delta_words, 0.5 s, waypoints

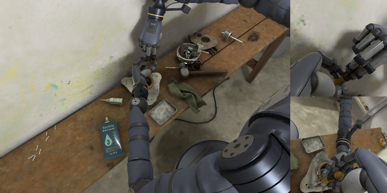R 13 589 574, -4 100 6, -31 4 -95, 14, tips 16 31 124, 24 61 126, 7 60 125, -10 40 62, -21 40 56. L 9 634 573, 67 7 74, 74 7 -67, 14, tips 15 -31 125, 24 -61 126, 6 -61 125, -10 -43 56, -22 -41 51. Base. Camera 783, -3 85 53, 100 3 0

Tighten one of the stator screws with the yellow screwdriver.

R right 0 tipaway 0 close 14t501510497i499494498m499495498r500500496l500501496 L right 0 tipleft 1 open 11t500506500i500493500m500493500r500501501l501501501 B500500501
